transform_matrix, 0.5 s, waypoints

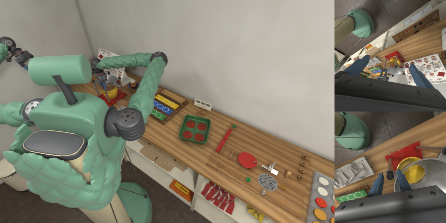R 647 223 212, 0 0 -100, 61 79 0, 36. L 520 640 423, 12 -41 -90, 96 29 0, 110. Base. Camera -454 -516 1098, 70 13 -70, 17 -99 -1
right matrix: -0.793 0.610 -0.001 0.647 0.610 0.793 -0.004 0.223 -0.002 -0.003 -1.000 0.212; gripper: 0.036
left matrix: -0.259 0.958 0.119 0.520 0.867 0.285 -0.409 0.640 -0.426 -0.003 -0.905 0.423; gripper: 0.110
base: 0.000 0.000 0.000

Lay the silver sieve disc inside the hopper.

right matrix: -0.777 0.630 0.000 0.637 0.630 0.777 -0.005 0.176 -0.003 -0.004 -1.000 0.264
left matrix: -0.259 0.958 0.119 0.519 0.867 0.285 -0.408 0.641 -0.425 -0.003 -0.905 0.423
